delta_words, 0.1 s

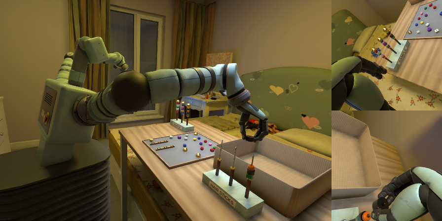R 273 194 513, -1 100 0, 96 1 -28, 16, tips 12 23 105, 18 51 105, 3 51 105. L -238 131 1264, 0 100 0, -100 0 -4, 81, tips 13 10 103, 18 -89 104, 3 -90 105. Base. Camera 1209, 1 23 97, 100 -5 0

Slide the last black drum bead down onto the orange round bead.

R right 5 down 4 near 26 tipaway 0 close 15t502511497i499493498m500497499 L right 0 B500500500
